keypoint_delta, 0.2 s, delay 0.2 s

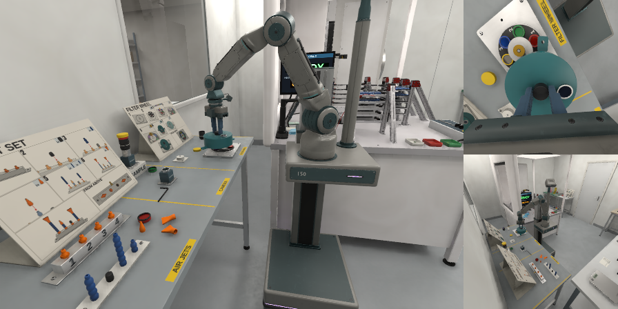R -82 286 1080, 0 100 1, 75 0 -66, 29. Base. Camera 420, -2 35 93, 100 5 0

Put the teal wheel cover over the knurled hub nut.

R515502572516499472483499529 B500500500
